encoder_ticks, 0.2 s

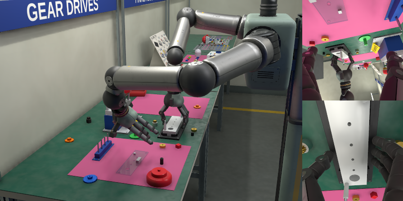R joints 102 5 -120 106 -59 4 8, 426 4 32, -1 0 -100, -100 0 1, 71, tips 0 -46 145, 23 44 147, 0 44 147, -23 44 147. L joints 76 65 -82 86 -69 33 -83, 533 296 110, -1 -66 -75, 95 -23 19, 126, tips 0 76 145, 23 -103 129, 0 -74 147, -23 -103 129. Torso joints 719. Base. Camera 115 1469 642, 26 -91 -32, -96 -27 -1
3207,2108,677,3252,1379,2097,2142,71,0,-46,145,23,44,147,0,44,147,-23,44,147,2912,2783,1112,3030,1268,2420,1107,126,0,76,145,23,-103,129,0,-74,147,-23,-103,129,719,0,0,2048

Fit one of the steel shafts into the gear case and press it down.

3211,2109,680,3254,1378,2099,2144,72,0,-45,145,23,43,147,0,43,147,-23,43,147,3018,2690,976,2961,1273,2416,1215,126,0,76,145,23,-103,129,0,-74,147,-23,-103,129,716,0,0,2048
